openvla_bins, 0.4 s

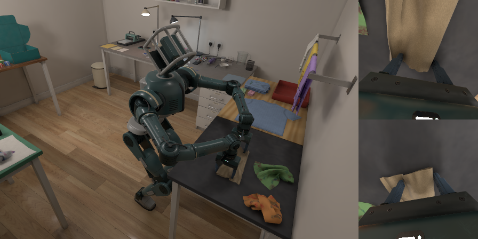R 236 274 1077, -4 82 57, -86 -32 39, 76. L 348 170 1240, -6 83 55, -86 -32 40, 76. Base. Camera 1592, 6 -82 -57

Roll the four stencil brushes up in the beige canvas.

128 128 128 128 129 129 166 128 127 128 128 129 127 164 128 128 128
